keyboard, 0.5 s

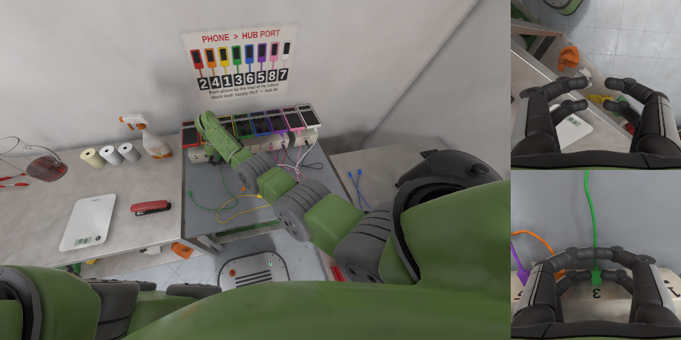R -179 705 490, 0 100 0, -98 0 -20, 0, tips 19 -7 130, 18 4 130, -18 13 130, -18 -14 130. L -571 634 -40, 0 100 0, -55 0 -84, 21, tips 18 18 131, 18 -18 130, -18 -19 130, -18 19 131. Base. Camera 738, 0 85 53, 100 0 0

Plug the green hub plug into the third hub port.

R> d1 s6 z18 thumb -1 -36 22 index 0 47 34 middle 0 38 29 ring 0 -39 30 L> x1 B 1 0 0.0
